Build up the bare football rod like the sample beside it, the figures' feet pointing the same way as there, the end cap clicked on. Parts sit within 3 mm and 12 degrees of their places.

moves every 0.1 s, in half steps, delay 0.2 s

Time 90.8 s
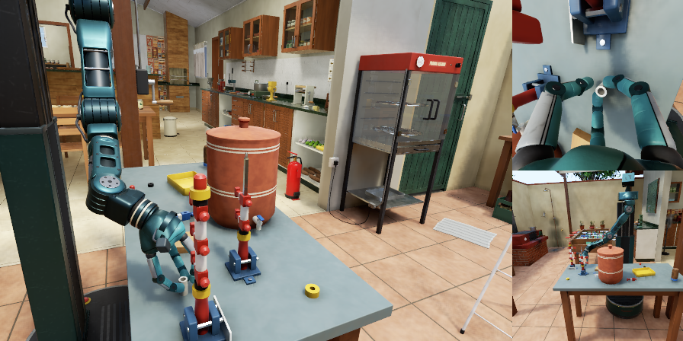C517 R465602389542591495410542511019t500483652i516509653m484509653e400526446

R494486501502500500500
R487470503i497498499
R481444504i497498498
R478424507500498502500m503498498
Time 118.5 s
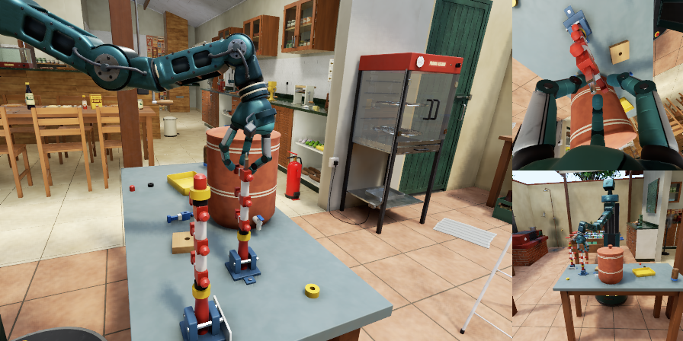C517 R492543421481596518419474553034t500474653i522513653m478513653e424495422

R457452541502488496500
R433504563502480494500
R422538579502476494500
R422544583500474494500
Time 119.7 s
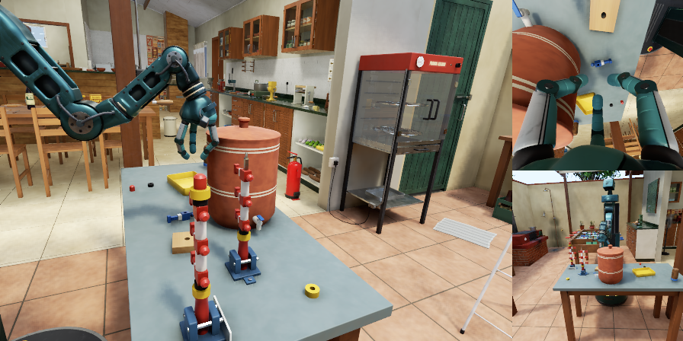C517 R453552461487598513402486512035t500474653i523513653m478513653e390529439

R428546581500474494500
R428546583500474494500
R430546585500474494500
R432548585500472494500
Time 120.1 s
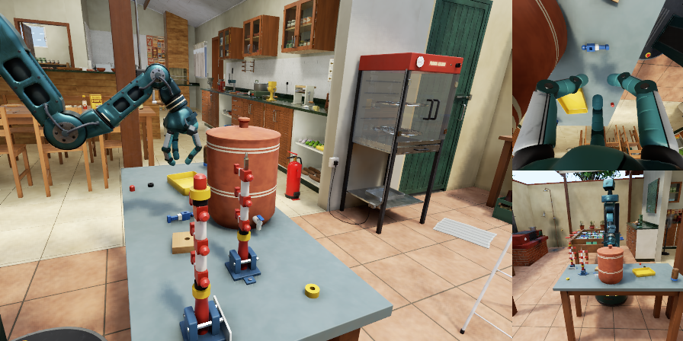C517 R438562478490599511401490494035t500474653i523513653m478513653e377535442

R432548587500470494500
R434546588500470494500
R436546588500470494500
R438546588500470496500
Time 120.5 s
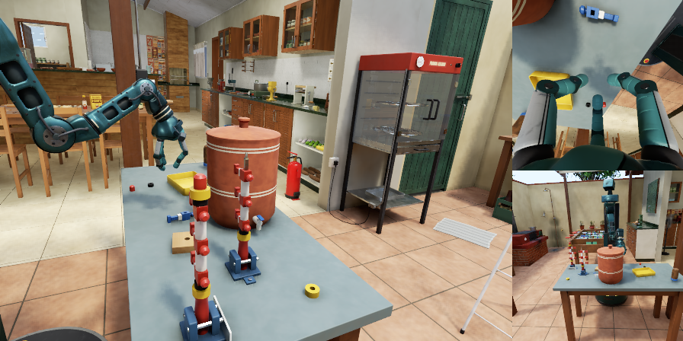C517 R422572498493599508404495471035t500474653i523513653m478513653e367538444

R440546590498468496500
R441544592498468494500
R443544594498466494500
R445544596498466494500
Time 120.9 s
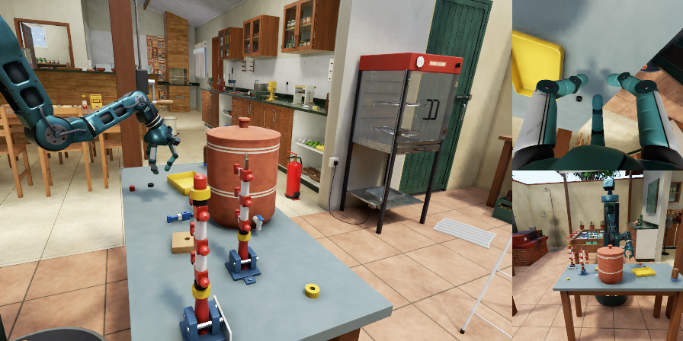C517 R411581514495600505412498453035t500474653i523513653m478513653e363537449

R447544597498464494500
R447544597498464496500
R451542591498466496500
R456536583498470496500
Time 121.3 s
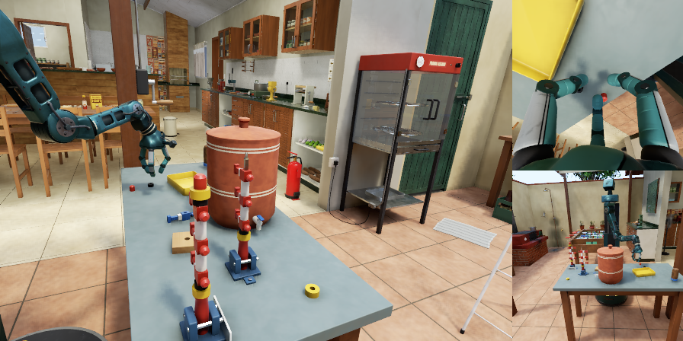C517 R400590534498600501427499432035t500474653i523513653m478513653e362533460

R468528562500478498500
R479516541500486500500
R491508517
R498500506502498500500
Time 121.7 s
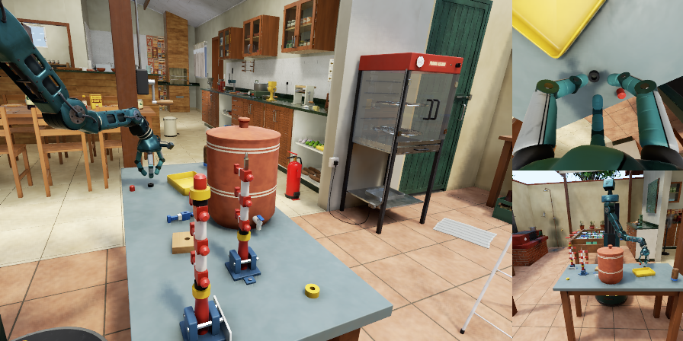C517 R393597547499600499439499421035t500474653i523513653m478513653e362527472

hold
R502500500
hold
hold
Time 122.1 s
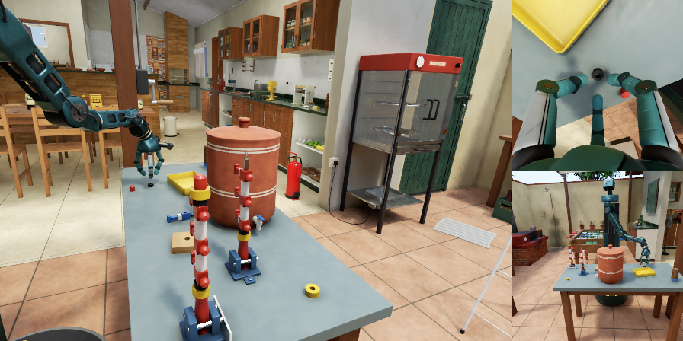C517 R392597548499600500440500420035t500474653i523513653m478513653e362527472

hold
R498516498
R498534498500500498500
R498544498
R498542500t500504500i497498500m503498500
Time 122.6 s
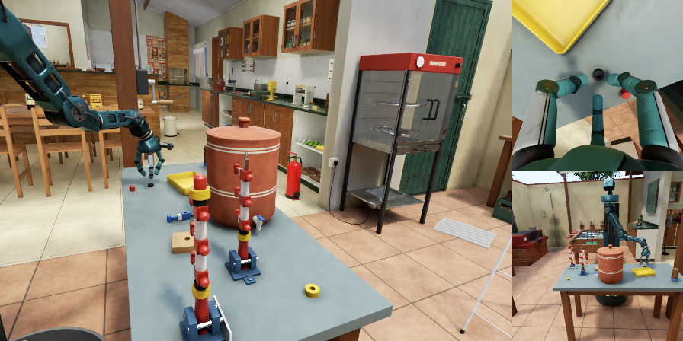C517 R392600548500600500440500420035t500474653i523513653m478513653e362526473

R498534500t500506500i495497500m505497500
R500524500t500506500
Rt500506500i495497500m505497500
R500504500t500506500i495497500m505497500
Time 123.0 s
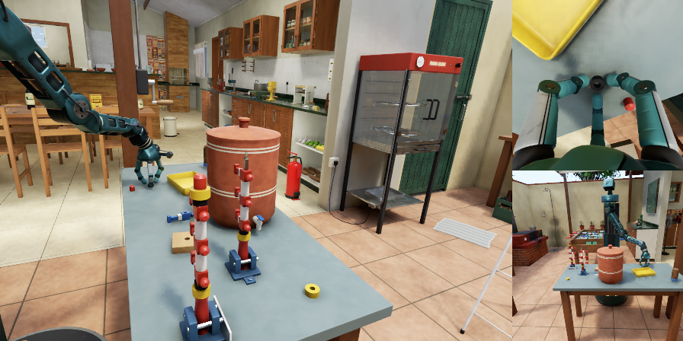C517 R392607548500600500440500420027t500479653i520511653m481511653e363524476

Rt500506500i495497500m505497500
Rt500502499i497498499m503498499
Rt500505497i493496496m507496496
Rt500506496i492495495m508495495
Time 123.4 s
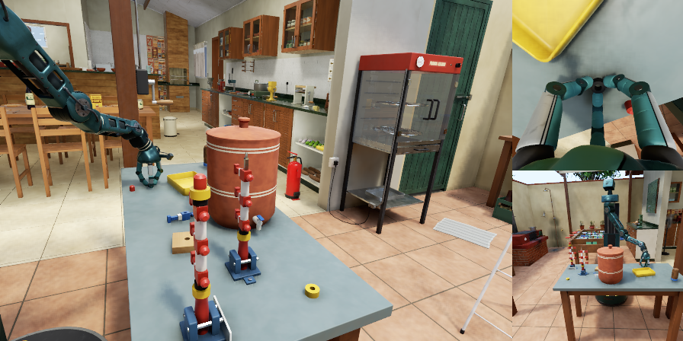C517 R392607548500600500440501420020t500483654i517510654m484509654e363524476

hold
hold
R502484498i493496497m507496497
R504462496
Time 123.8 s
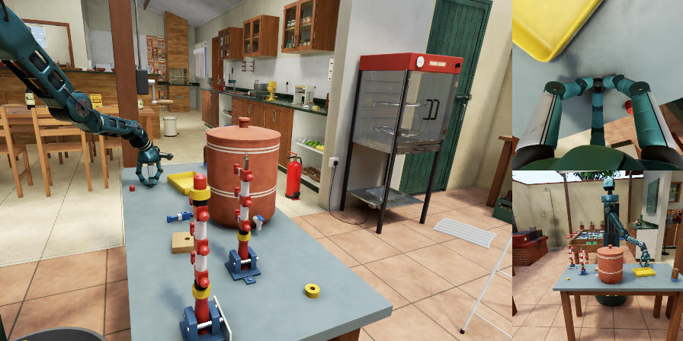C517 R392608548500600500440500420018t500483652i516509652m485509652e363524476

R511438485500502500500
R520428469500506500500
R536432442500510500500
R548444421500514500500
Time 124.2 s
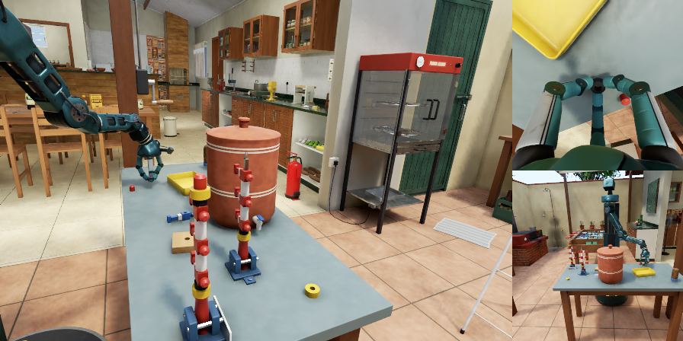C517 R395595544501600501438501422019t500483652i516509653m485509653e362529469

R556452412500520500500
R558454412500524500500
R560454414500530500500
R562456414500534500500
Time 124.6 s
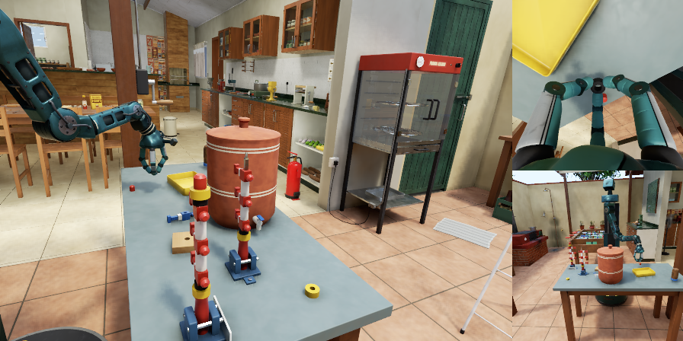C517 R405586528501600501429501430019t500483652i516509653m485509653e363535456

R564456414500538500500
R562456414500540502500
R562454416500542500500
R562454416498542500500
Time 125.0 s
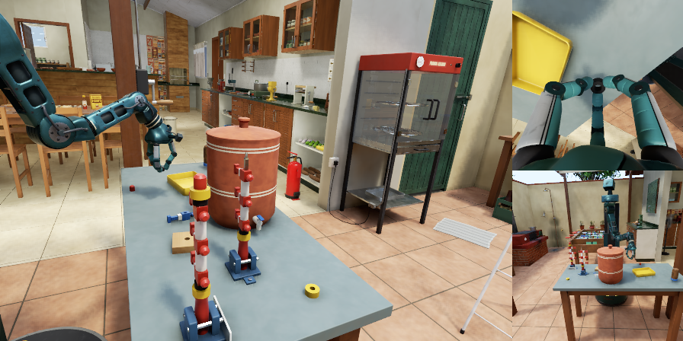C517 R417577511500600502413501451019t500483652i516509653m485509653e365537449

R564454416498544500500
R564454416498544500500
R564456416498546500500
R564454416500546500500
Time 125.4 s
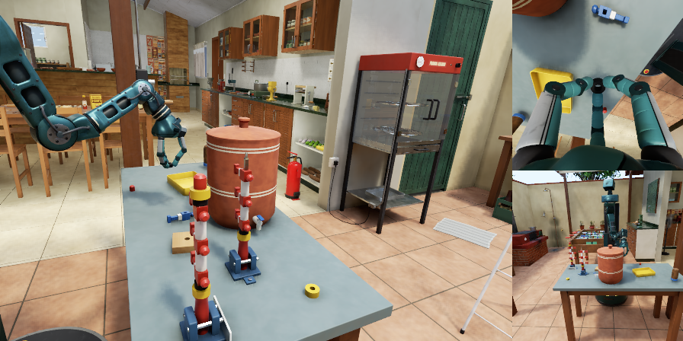C517 R432566491501600502401501484019t500483652i516509653m485509653e369537446

R564454416500546500500
R564454416498546502500
R564454416498546502500
R564454416498548500500
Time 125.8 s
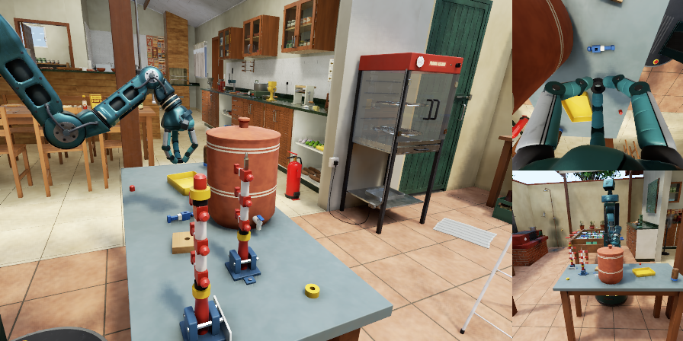C517 R443558476501600502401500513019t500483652i516509653m485509653e378534445

R564456416500548500500
R564456416500548500500
R564454416498546500500
R564454416498546500500
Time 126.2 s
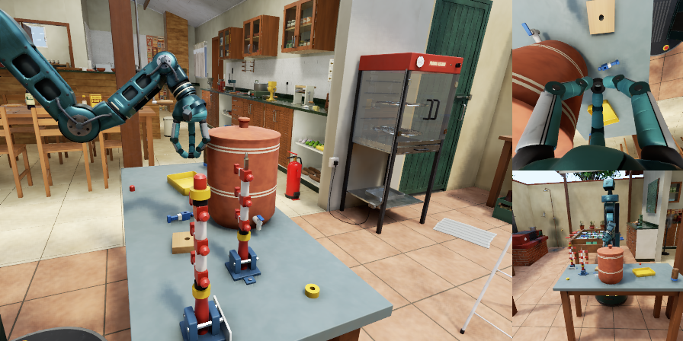C517 R458548456501600502413500549019t500483652i516509653m485509653e390528444

R564456416500548500500
R564456416500548500500
R566456416498548500500
R566458416498548502500
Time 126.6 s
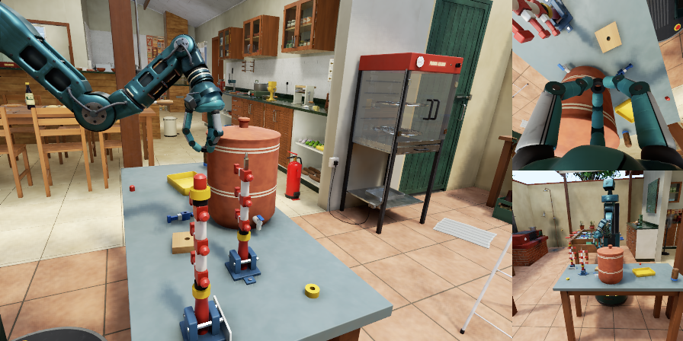C517 R470540441501600502431499573019t500483652i516509652m485509653e404519439

R568460417498550502500
R568460419498550500500
R565464424498548500500
R559468432498544500500
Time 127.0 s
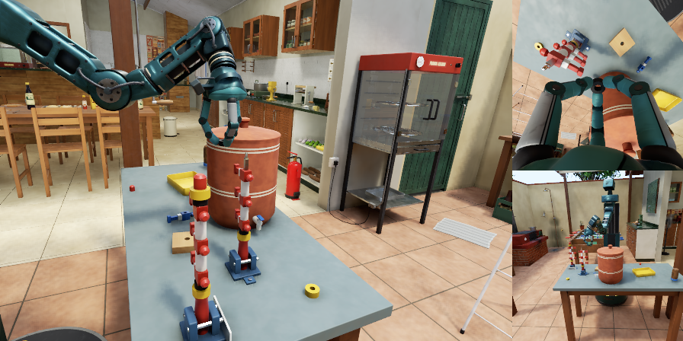C517 R486530422500600501465499594019t500483652i516509652m485509653e419504433

R544476449498534500500
R528486468498522500500
R513494485500510500500
hold
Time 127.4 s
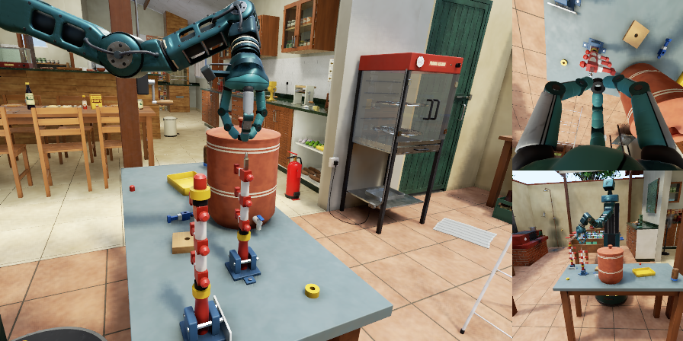C517 R493526413500600500485500599019t500483652i516509653m485509653e428487428

hold
hold
hold
hold
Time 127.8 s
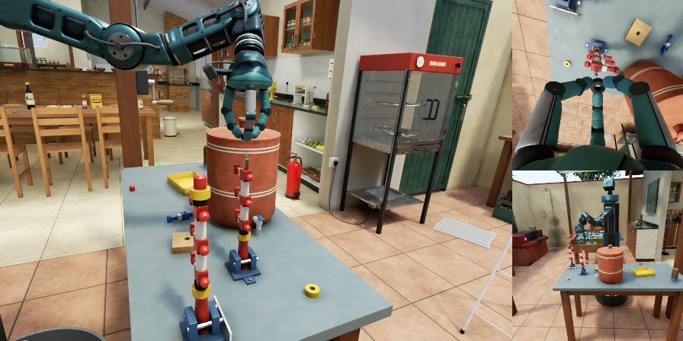C517 R494526412500600500486500599019t500483652i516509653m485509653e428486428

hold
R502520498
R502540496
R502546494
R502538496
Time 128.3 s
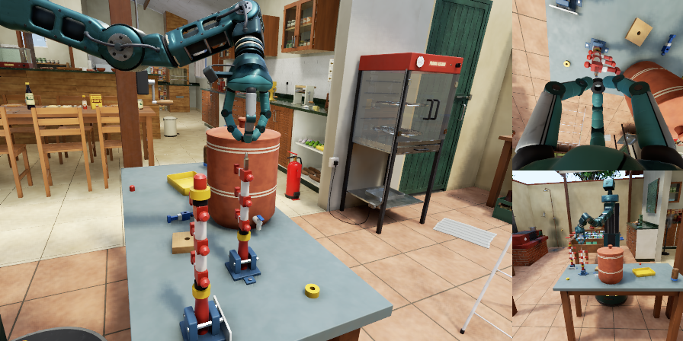C517 R494530412499600500486500599019t500483652i516509652m485509653e428487427

R500530498
R498524500
R500518502
R500518502
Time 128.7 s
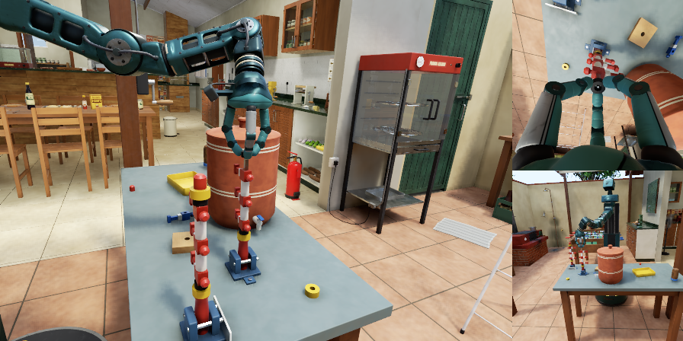C517 R494536411500600500486500599019t500483652i516509653m485509653e427489427

R500518500
R500520500
R500520500
R500518500t500504498i495496497m505496497
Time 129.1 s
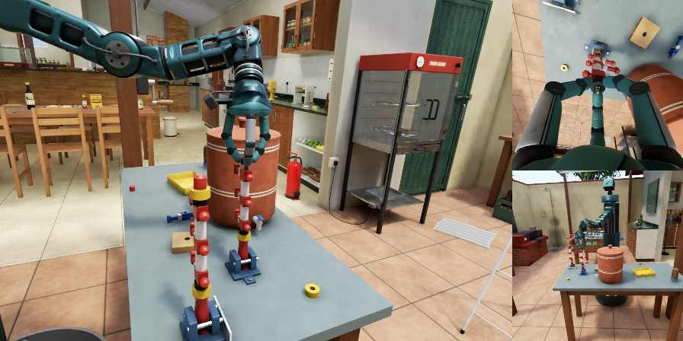C517 R494540411500600500486500599019t500483652i516509652m485509653e426490427

R500512500t500501499i498499499m502499499
Rt500499500i501500500m499500500
Rt500499500i501501500m499501500
Rt500498500i502501500m498501500
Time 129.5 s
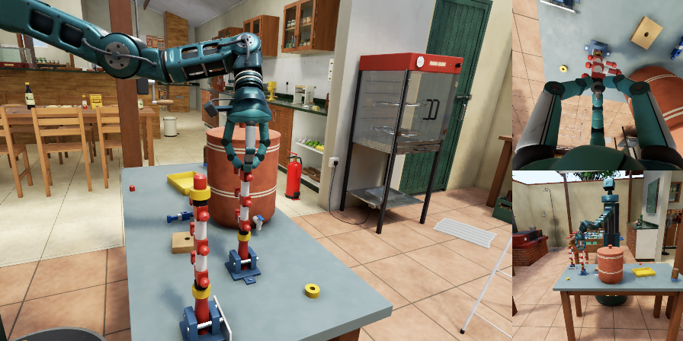C517 R494543411500600500486500599021t500482652i517510653m484509653e426490427

Rt500498500i502501500m498501500
Rt500495500i504502500m496502500
hold
Ri502501500
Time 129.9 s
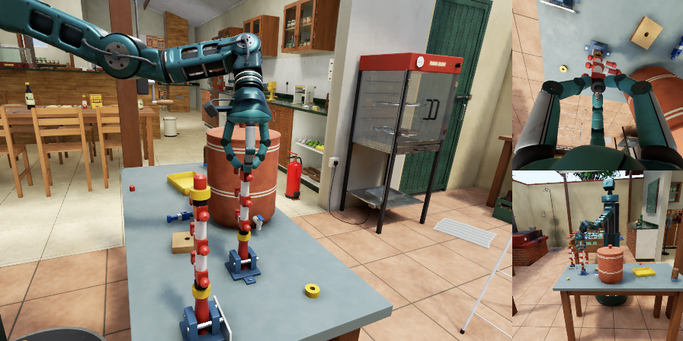C517 R494543411500600500486500599028t500478652i520511653m481511653e426490427

hold
Rt500499500
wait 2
R500482500t500498500i501501500m498501500
R500464500498502498500
R500448500t500499500
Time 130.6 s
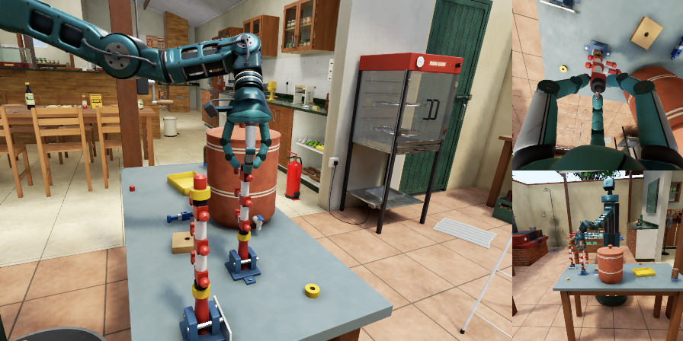C517 R494541411500600500486500599033t500475652i521512653m478512653e426490427

R498448500
R498454500
R500470500
R500484500
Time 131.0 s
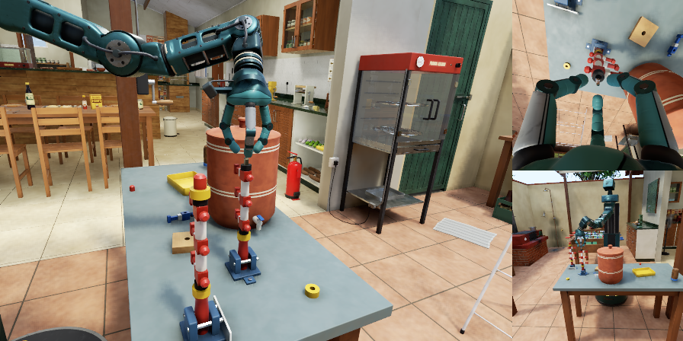C517 R494532411501600499487501599035t500474652i522513653m477513653e427488427

hold
hold
hold
B503500499
B511500494
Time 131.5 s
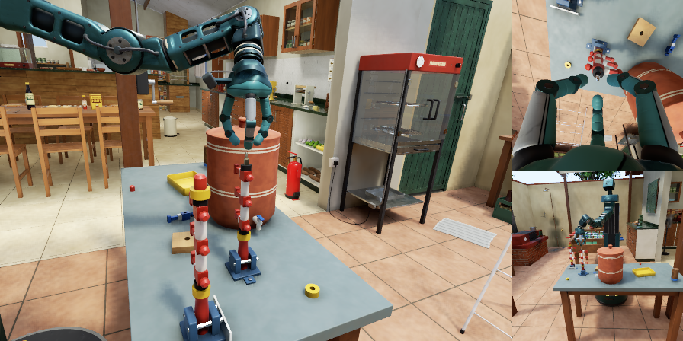C517 R494530411501600499487501599035t500474652i522513653m477513653e427488427

B523500488
B536499480
B548499474
R510506498 B557498470
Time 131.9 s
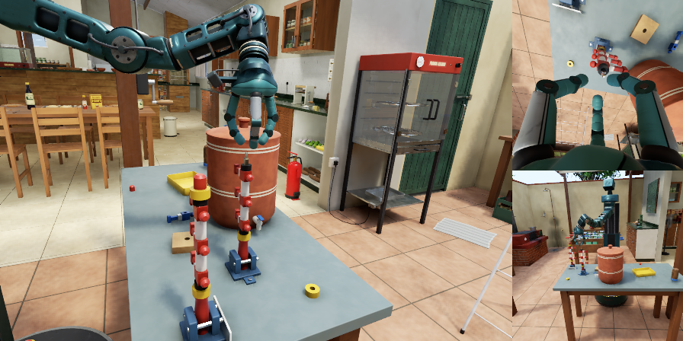C517 R501529408501600499490501599035t500474652i522513653m477513653e435488427

B563498467
B567498465
B569498465
B567498465
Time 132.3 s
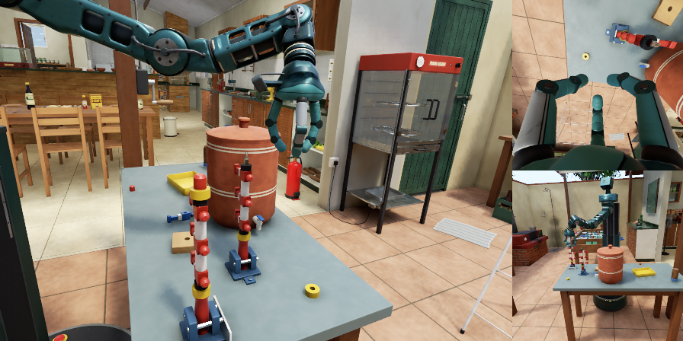C517 R525530397501600499499501600035t500474652i522513653m477513653e460487421

B564498466
B559498469
B550498474
B540499480
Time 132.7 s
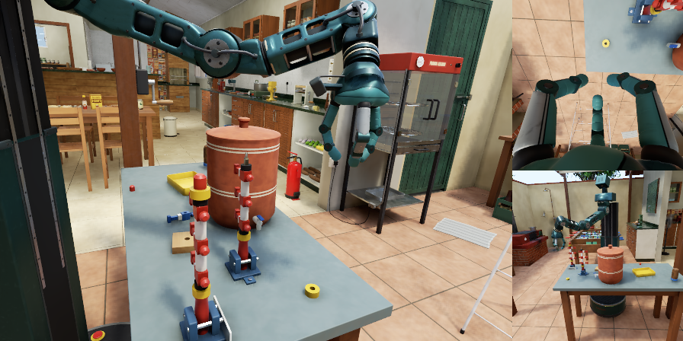C517 R548530384500600499509501600035t500474652i522513653m477513653e486487414

B528499487
R492496503 B516500493
hold
R494496503
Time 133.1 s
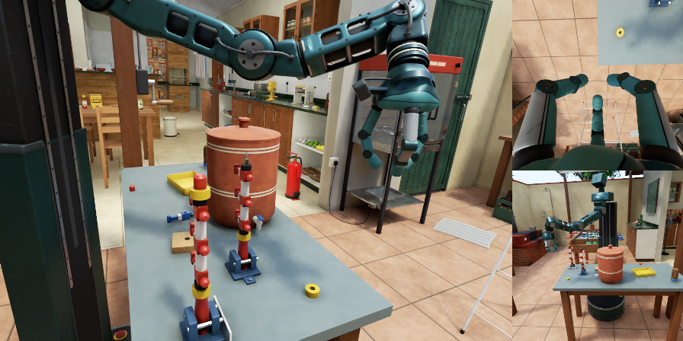C517 R559530376500600499513501599035t500474652i522513653m477513653e498487410

hold
hold
hold
hold
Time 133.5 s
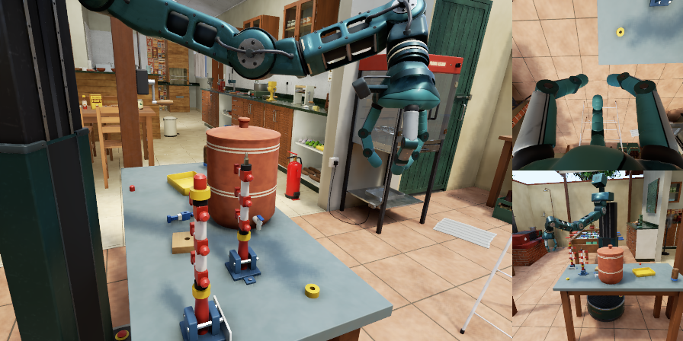C517 R558530377501600499513501599035t500474652i522513653m477513653e498487410

hold
hold
hold
R494518501500512498500t500495500i505503500m496502500
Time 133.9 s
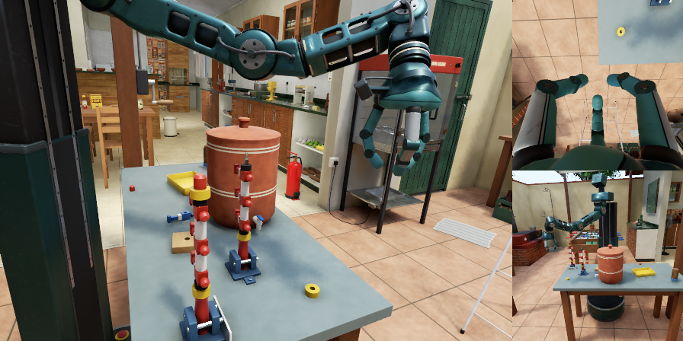C517 R558530377500600499513501599035t500474652i522513653m477513653e498487410

R492538502499524494500t500493500i507504500m494503500
R487562505500538492500
R485572505500548488500i503502500
R479584506502554487500
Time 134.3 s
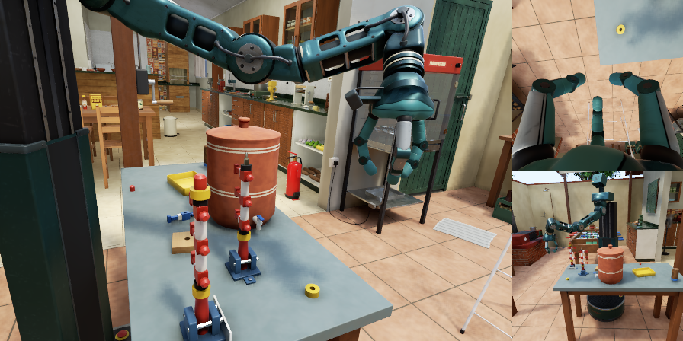C517 R557537377504600499528500596047t500468653i528516653m473516653e496491410

R481584506501556485500
R480580504504556487500
R480574504506556487500
R480566504510556488500
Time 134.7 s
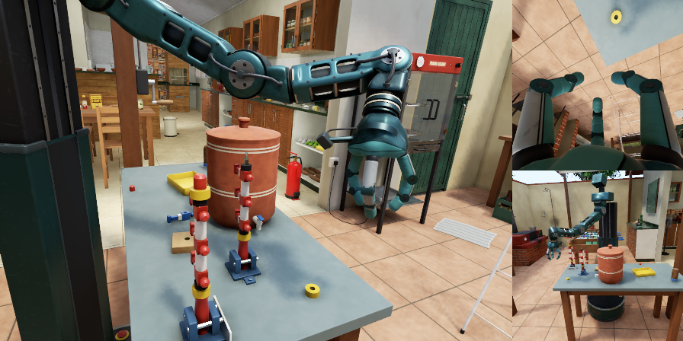C517 R553554378512599497562495578049t500467653i529516653m472516653e493498410

R482558503510556488500
R482552503512556489500
R481548506514556489500
R482540503516556489500
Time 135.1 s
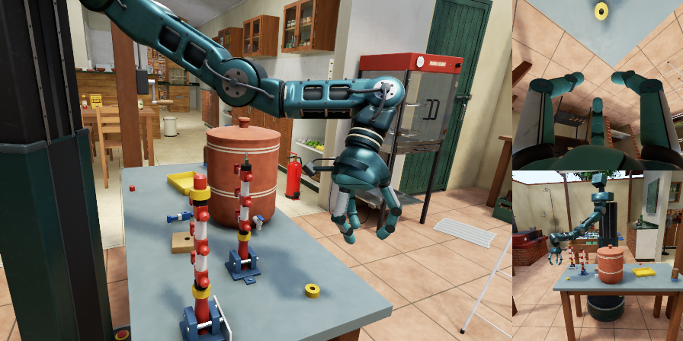C517 R549566379519598497587484547049t500467653i529516653m472516653e490501408

R482538503517554491500
R482532503519554492500
R481530506519554492500
R481530506521554492500
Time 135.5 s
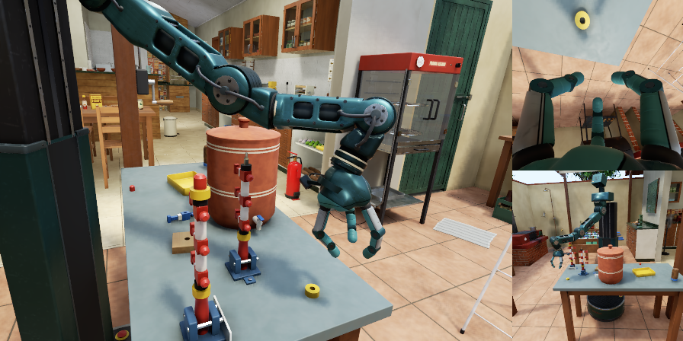C517 R546574380526597500596475508049t500467653i529516653m472516653e487505404

R481532508521554494500
R477534509521552494500
R474538515523552493500
R471542520523552491500
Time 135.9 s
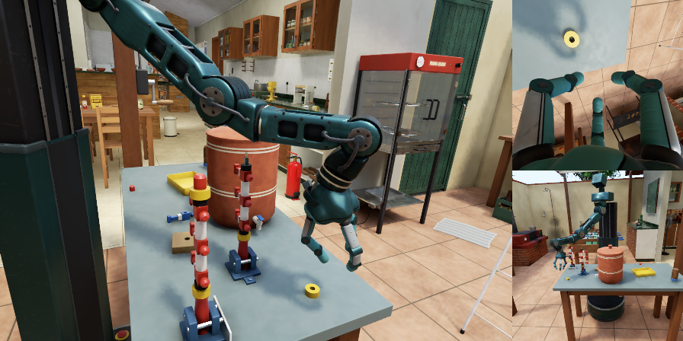C517 R541582382531595503588472463049t500467653i529516653m472516653e481511401

R469546527523552491500
R464550534523548491500
R464548536521542492500
R471538528515532493500
